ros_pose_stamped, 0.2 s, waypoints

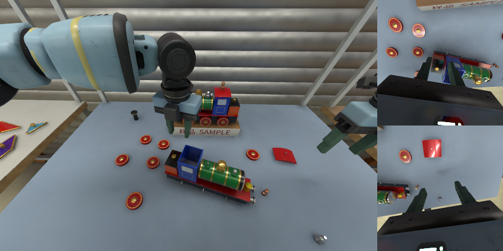R 442 -363 180, 0 1 -100, 0 -100 -1, 70. L 503 43 159, 0 0 -100, -29 -96 0, 40. Base. Camera 223 3 448, 73 3 -69, 4 -100 0
right_pose: {position: {x: 0.4417, y: -0.3631, z: 0.1795}, orientation: {x: -1.000, y: 0.001, z: -0.002, w: 0.004}}
right_gripper: {position: 0.0698}
left_pose: {position: {x: 0.5034, y: 0.0431, z: 0.1588}, orientation: {x: -0.989, y: 0.148, z: 0.003, w: 0.002}}
left_gripper: {position: 0.0403}
base: {forward: 0.0000, left: 0.0000, turn_left: 0.000}

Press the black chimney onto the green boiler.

right_pose: {position: {x: 0.4416, y: -0.3631, z: 0.1794}, orientation: {x: -1.000, y: 0.001, z: -0.002, w: 0.004}}
right_gripper: {position: 0.0704}
left_pose: {position: {x: 0.5379, y: 0.0900, z: 0.1498}, orientation: {x: -0.989, y: 0.147, z: 0.002, w: 0.003}}
base: {forward: -0.0001, left: -0.0001, turn_left: 0.000}
